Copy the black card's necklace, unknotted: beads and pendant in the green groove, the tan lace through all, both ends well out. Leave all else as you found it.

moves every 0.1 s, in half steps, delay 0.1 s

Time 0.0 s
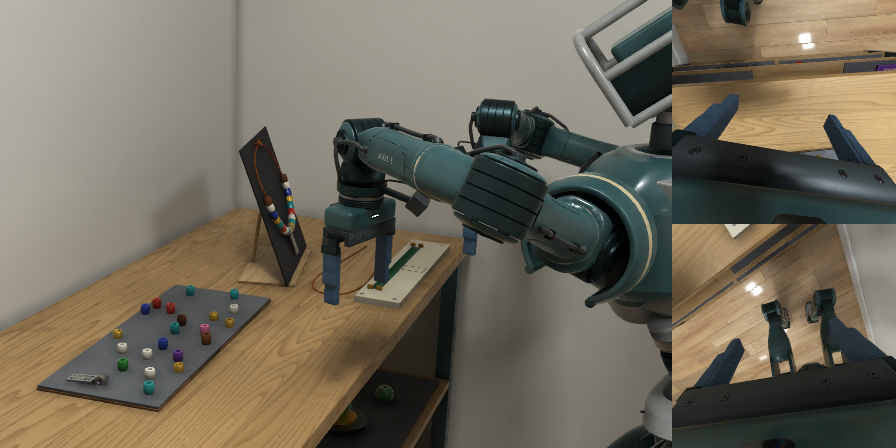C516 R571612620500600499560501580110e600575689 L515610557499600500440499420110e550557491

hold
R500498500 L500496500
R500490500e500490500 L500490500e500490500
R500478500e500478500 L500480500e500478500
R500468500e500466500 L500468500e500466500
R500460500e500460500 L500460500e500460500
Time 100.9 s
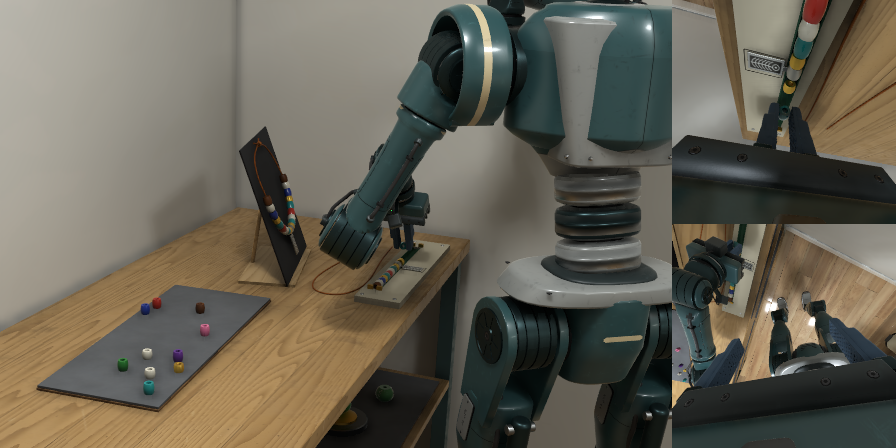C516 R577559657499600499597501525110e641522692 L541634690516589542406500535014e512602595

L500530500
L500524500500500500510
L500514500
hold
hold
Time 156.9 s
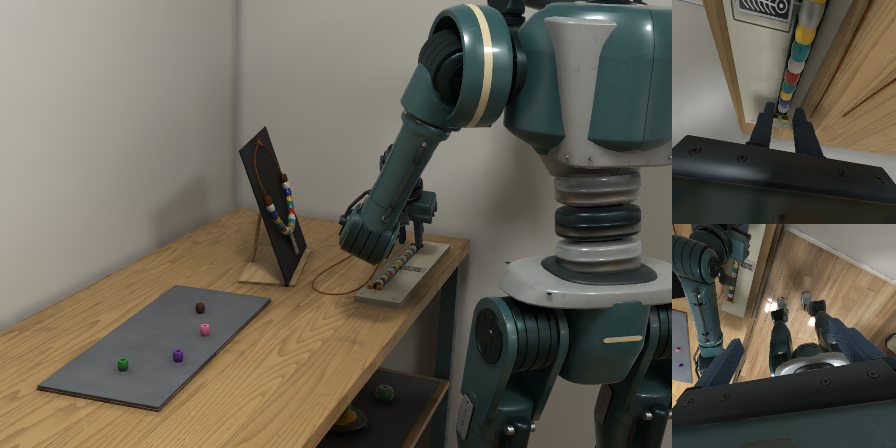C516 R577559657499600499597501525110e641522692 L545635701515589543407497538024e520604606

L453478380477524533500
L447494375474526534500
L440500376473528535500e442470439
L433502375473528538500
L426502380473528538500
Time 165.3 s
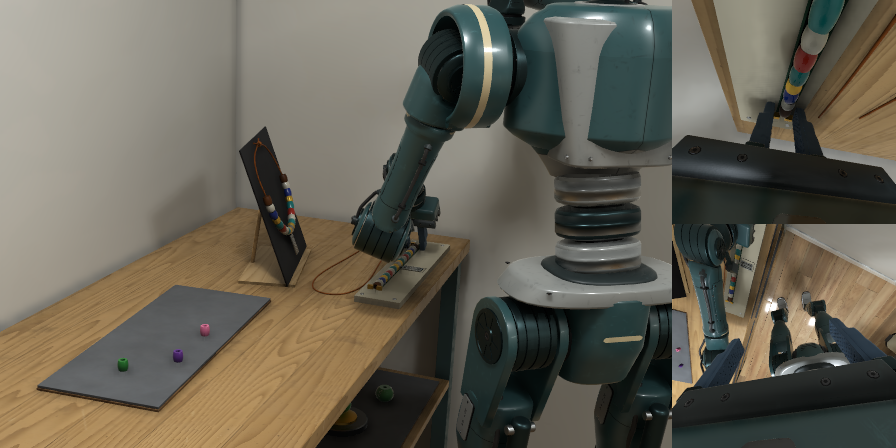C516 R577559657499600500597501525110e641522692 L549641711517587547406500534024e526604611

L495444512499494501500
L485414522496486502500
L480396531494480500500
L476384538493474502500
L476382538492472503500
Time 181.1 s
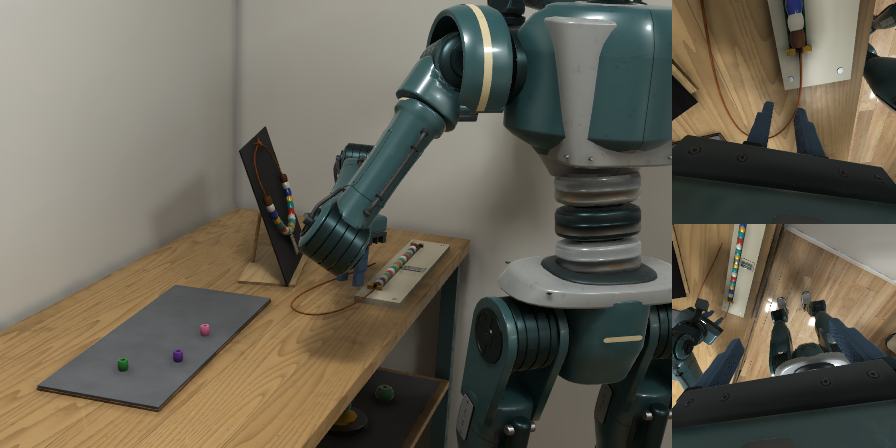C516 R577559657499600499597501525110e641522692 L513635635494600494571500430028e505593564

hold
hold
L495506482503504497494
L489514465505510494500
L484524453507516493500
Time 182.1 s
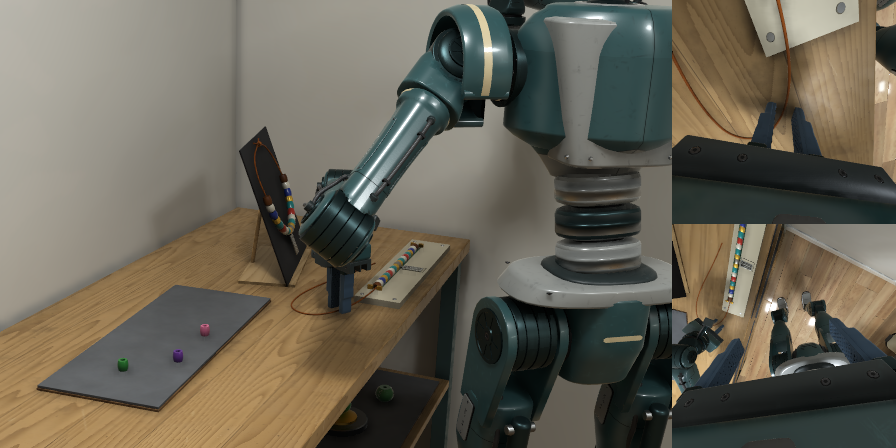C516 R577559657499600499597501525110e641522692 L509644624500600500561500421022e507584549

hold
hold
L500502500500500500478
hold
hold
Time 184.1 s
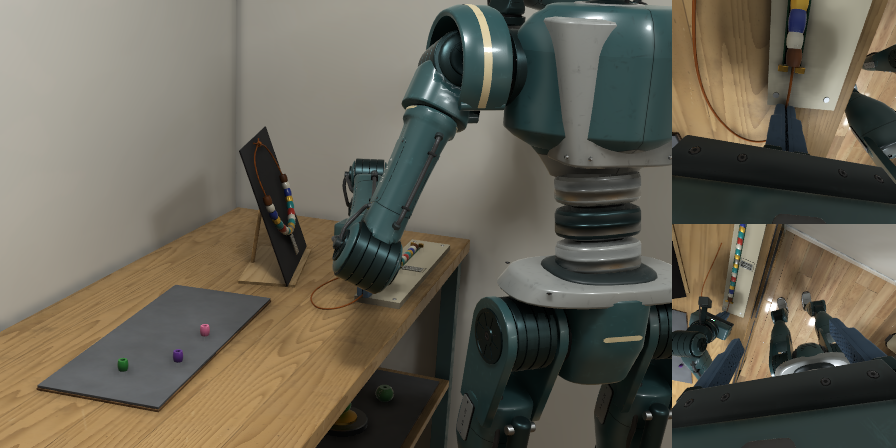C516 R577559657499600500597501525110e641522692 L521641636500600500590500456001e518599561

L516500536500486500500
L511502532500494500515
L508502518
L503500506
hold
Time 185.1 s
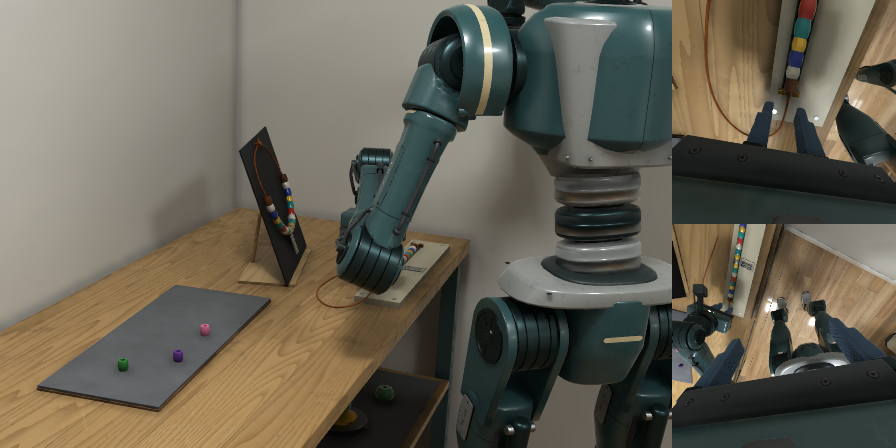C516 R577559657499600500597501525110e641522692 L522637642499600499591500459028e519603570

L461494469493544505500
L462494470493542505500e450462478
L469494477494532503500
L480496484496522502500
L491500492499512501500
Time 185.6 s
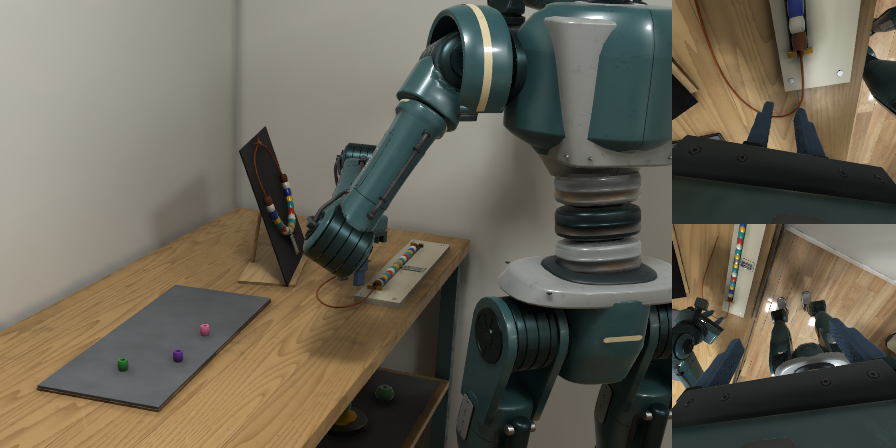C516 R577559657499600500597501525110e641522692 L513635635494600494572500431028e508594565

L497500497
hold
hold
L501504496500512497494
L502508491501526496500
L502512486503538494500
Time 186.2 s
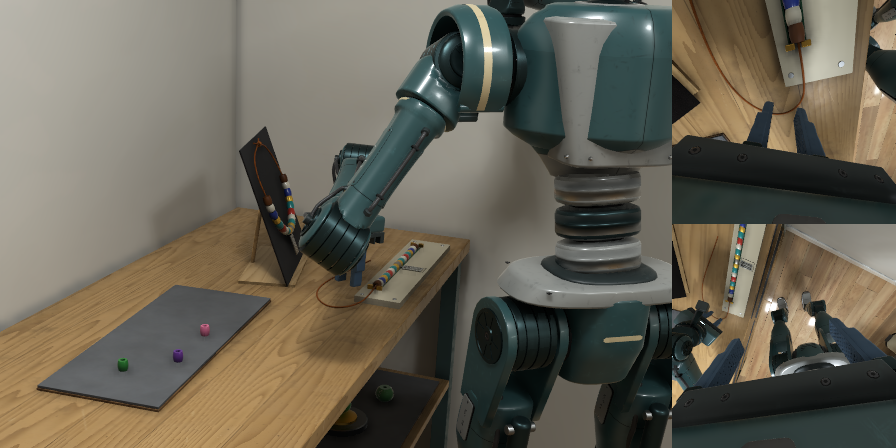C516 R577559657499600499597501525110e641522692 L512635634494600494567500426025e506593563

L504514481504546493500
L504516481505548491500
L504516484504544493500
L502526489504530496500
L503536494501516499500
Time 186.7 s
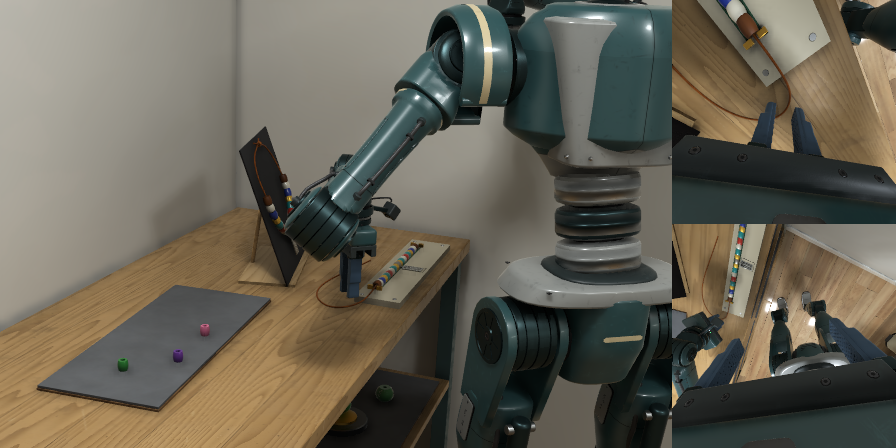C516 R577559657499600500597501525110e641522692 L513639630499600499533499406022e501585556

L501530499e499498499
L500516500500502500478e496498502
hold
hold
hold
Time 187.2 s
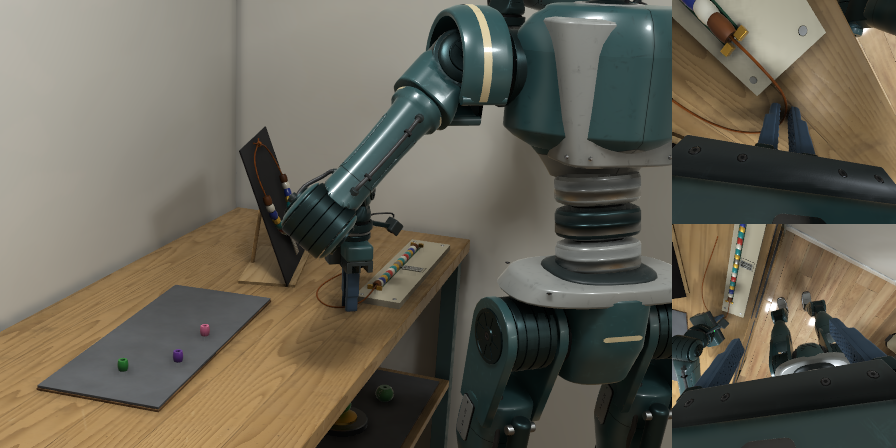C516 R577559657499600499597501525110e641522692 L513645629500600500526500403008e500584555

hold
hold
L504498501500490500500
L509494502500480500500
L512492505500474500500
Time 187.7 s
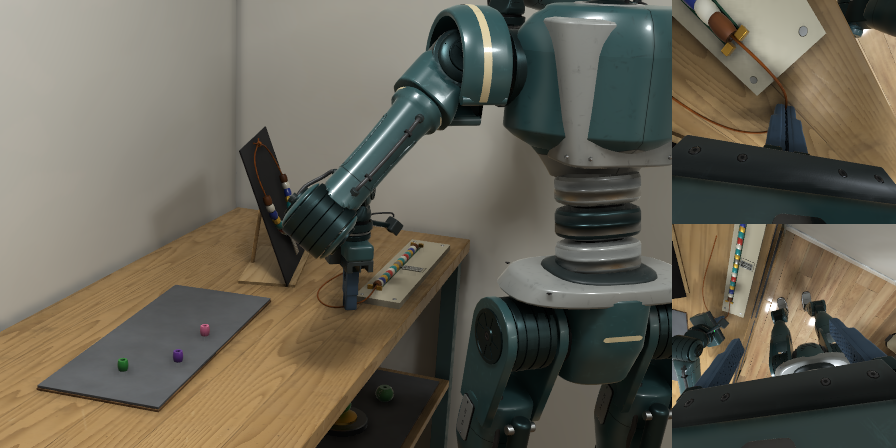C516 R577559657499600500597501525110e641522692 L514645629500600500528500404001e501584555

L510492507500472500500
L510494507500472500500
L510494507500474500500
L509494505500474500500
L509494505500472500500
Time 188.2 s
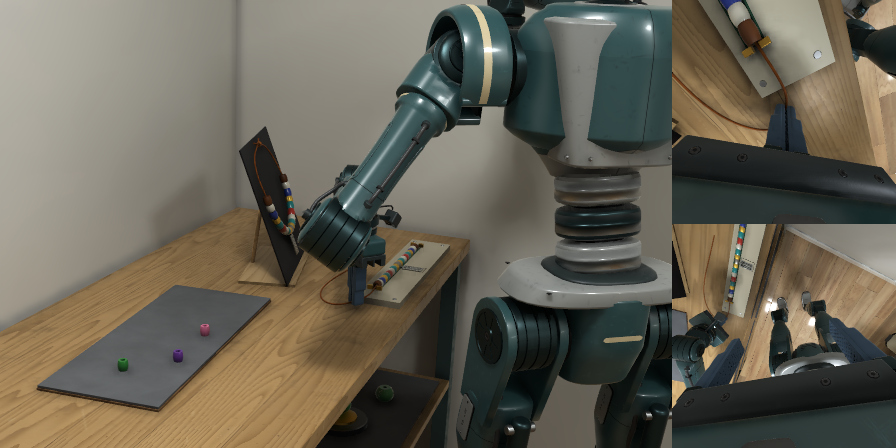C516 R577559657499600500597501525110e641522692 L516643631500600500551500414001e506590556

L510494507500472500500
L509494508500474500500
L507496507500474500500
L506498505500472500500
L506500508500472500500e517514508
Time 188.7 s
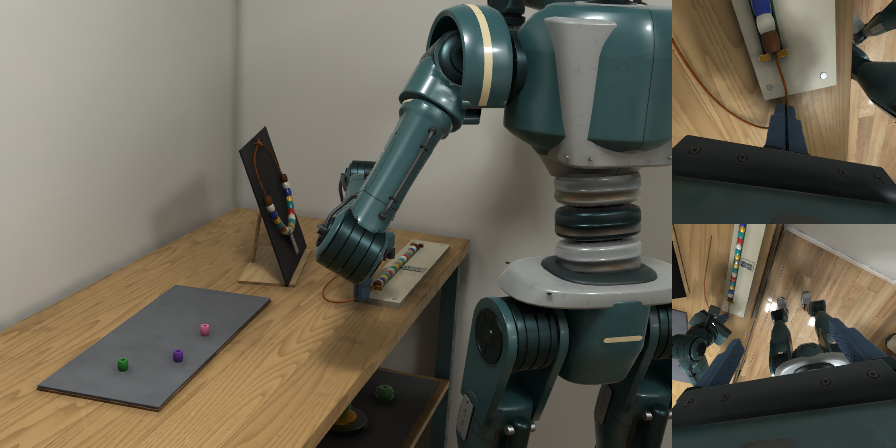C516 R577559657499600499597501525110e641522692 L519641632500600500571500430001e513594558

L506500508500474500500
L506500508500474500500
L506500508500474500500
L505500510500472500500
L506500514500474500500
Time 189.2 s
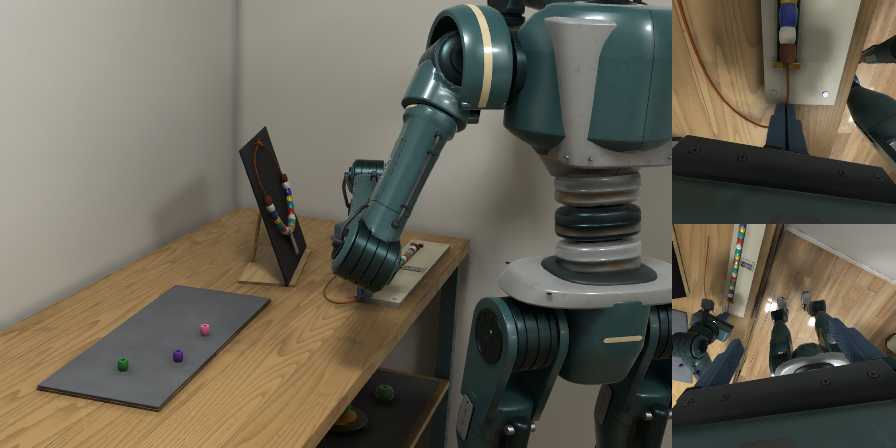C516 R577559657499600500597501525110e641522692 L520641635500600500587500450001e518598560

L509500522499476501500
L511500529499480501500
L511500535
L510502531500498500515
L506502520
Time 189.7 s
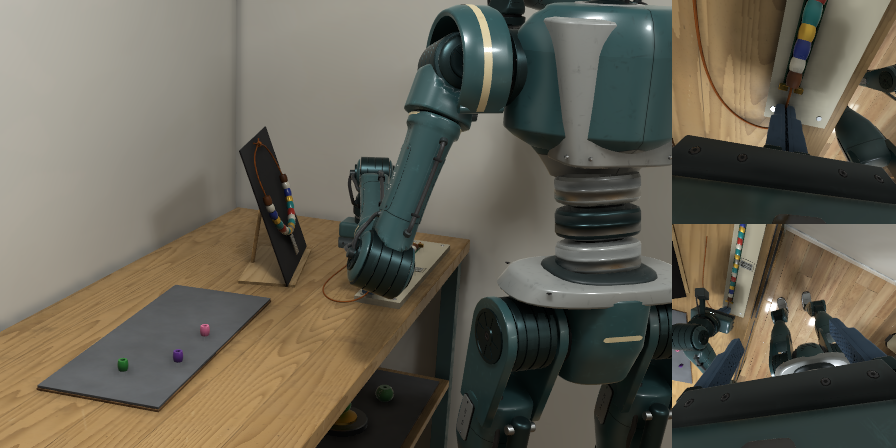C516 R577559657499600500597501525110e641522692 L523641641500600500595500468001e523603567

Le493498505
hold
hold
hold
L497478497500502500512
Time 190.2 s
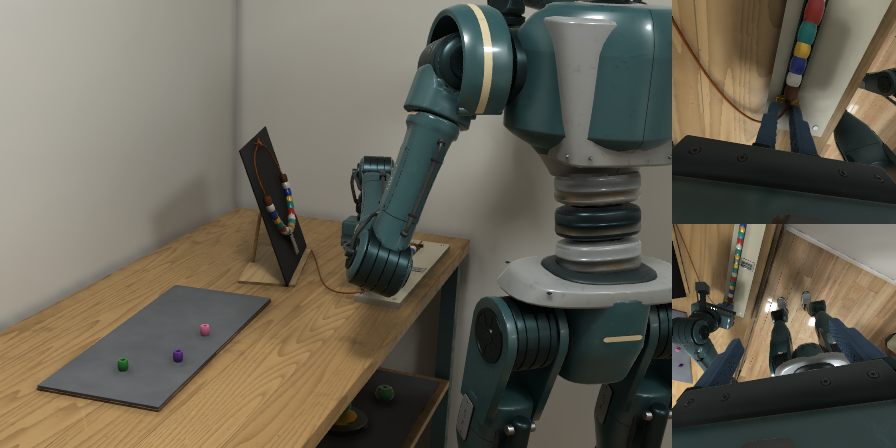C516 R577559657499600500597501525110e641522692 L523641643500600500594500467016e523604570

L500458503
L514464540501502499500
L530482582
L538494606
L541498612e516510618
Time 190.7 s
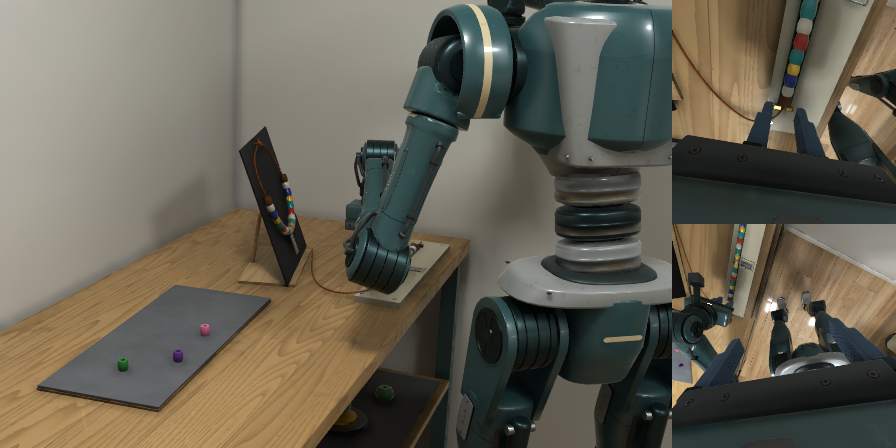C516 R577559656499600500597501525110e641522692 L526635651501600501594500466028e523606580

L541498612e517500614
L541498612
L541500612501500501500
L541502612
L541500612
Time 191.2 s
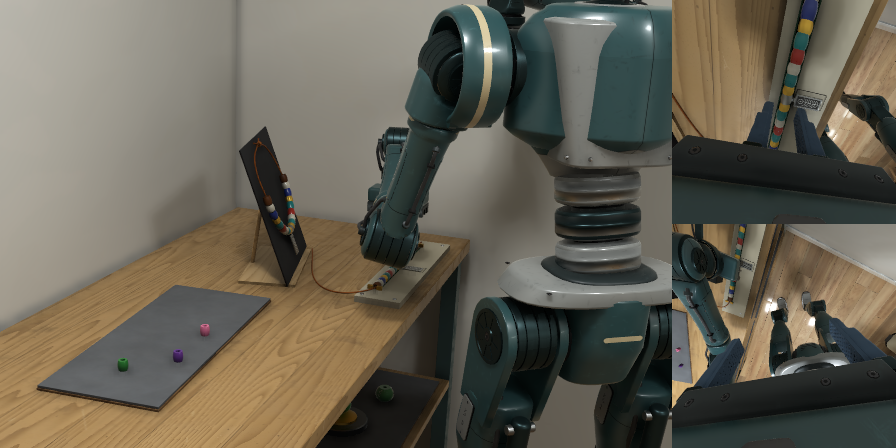C516 R577559657499600500597501525110e641522692 L537634682500600500594500466028e530605611

L541500612
L540500610e529448595
L538502603e529442589
L530500582e527448571
L521502557
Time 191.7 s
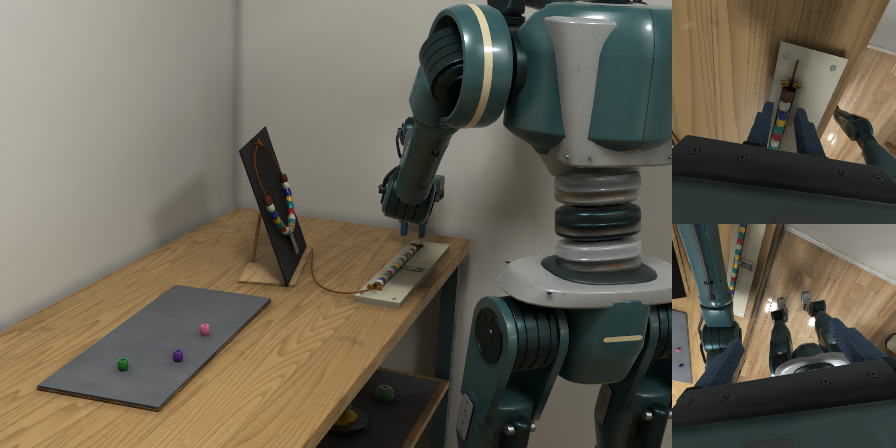C516 R577559657499600500597501525110e641522692 L548634711500600499594500466028e539593638

L511502529
hold
L500500500500502500500
hold
hold
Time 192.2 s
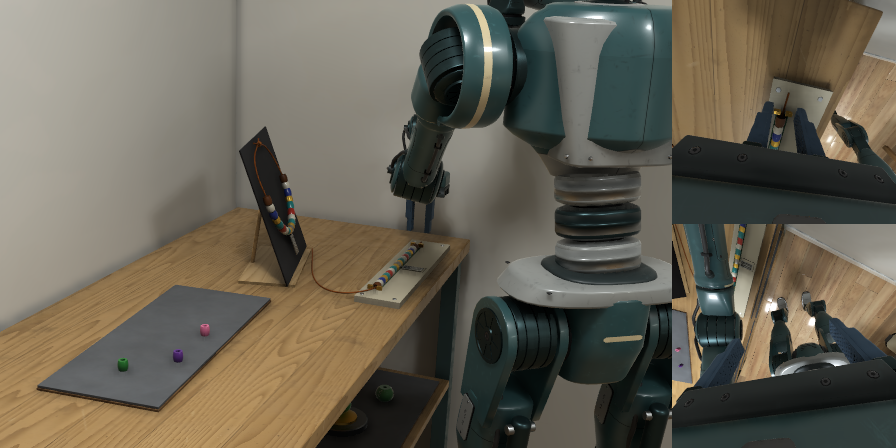C516 R577559656499600500597501525110e641522692 L551634718500600500594500466028e542588644

L503516500500498500494
L503528500
L503532500
L503526500
L501520499
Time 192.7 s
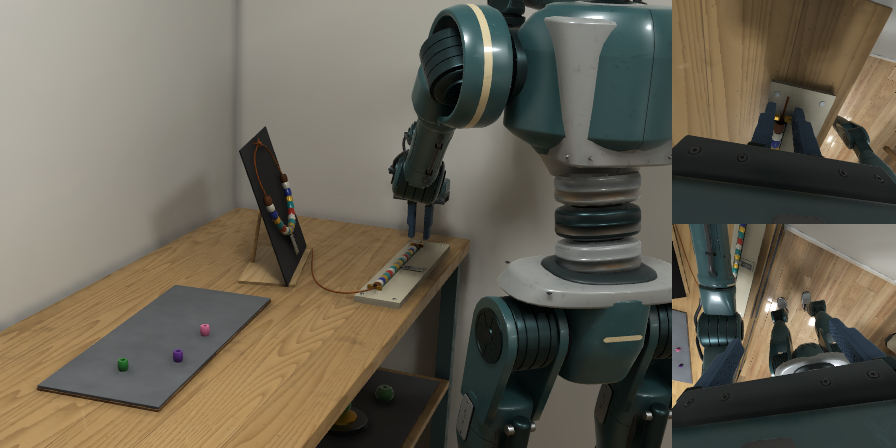C516 R577559657499600499597501525110e641522692 L551639719500600500594500466022e543588644

L500512500
hold
hold
L500500500501500499478
hold
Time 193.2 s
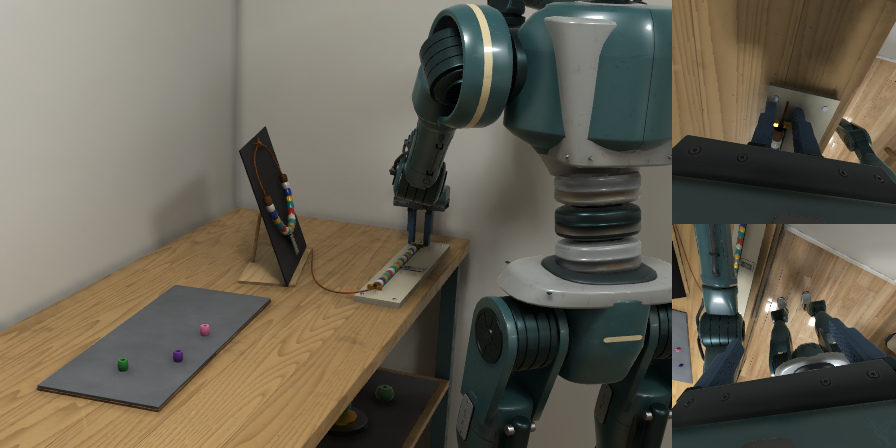C516 R577559657499600500597501525110e641522692 L551642718500600500594500466022e543588644

hold
hold
hold
hold
L505496513510500498500
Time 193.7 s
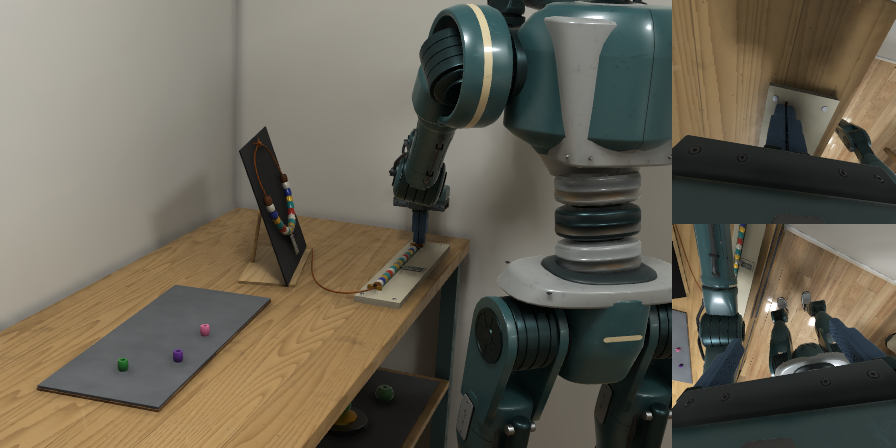C516 R577559657499600500597501525110e641522692 L551642718501600500594499466001e543589643

L509492525521500495500
L511492529527500492500e510522477
L510496531529500489500e512524475
L513498531529500489500
L511498529529500489500
